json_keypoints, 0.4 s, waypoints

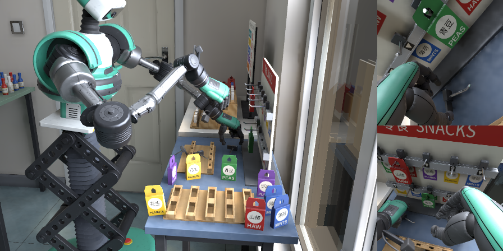R 497 -25 241, -3 55 -83, 99 -8 -9, 5, tips 15 33 125, 16 61 126, 7 44 74, -10 40 66, -22 39 59. L 558 149 31, 11 21 -97, -99 8 -9, 35, tips 15 -12 124, 15 -81 125, 7 -44 74, -10 -40 65, -22 -39 59. Base. Camera 528 -1213 583, -11 94 -33, 99 11 0
{"right": {"points": [500.6, -90.7, 341.3, 484.8, -23.5, 242.4, 509.3, -25.6, 240.1], "thumb": [14.5, 32.8, 124.7], "index": [15.6, 61.4, 125.5], "middle": [6.5, 43.5, 74.1], "ring": [-9.6, 40.2, 65.6], "little": [-21.5, 39.1, 59.3]}, "left": {"points": [545.3, 123.7, 147.6, 530.8, 151.2, 28.4, 585.6, 146.8, 33.6], "thumb": [14.8, -12.2, 124.2], "index": [14.7, -81.0, 125.3], "middle": [6.5, -43.8, 73.8], "ring": [-10.0, -40.0, 64.8], "little": [-21.7, -39.2, 59.2]}, "base": [0.0, 0.0, 0.000]}

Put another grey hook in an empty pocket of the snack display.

{"right": {"points": [500.8, -91.0, 341.4, 484.9, -23.7, 242.5, 509.6, -25.8, 240.3], "thumb": [14.5, 32.6, 124.7], "index": [15.2, 62.1, 125.6], "middle": [6.5, 43.7, 73.7], "ring": [-9.6, 40.0, 65.5], "little": [-21.4, 39.2, 59.3]}, "left": {"points": [531.8, 130.8, 152.8, 529.3, 139.6, 30.1, 579.6, 157.3, 42.6], "thumb": [14.9, -12.0, 124.2], "index": [14.7, -80.4, 125.3], "middle": [6.5, -43.9, 73.6], "ring": [-10.1, -40.1, 65.6], "little": [-21.5, -39.2, 59.2]}, "base": [0.1, 0.1, 0.000]}
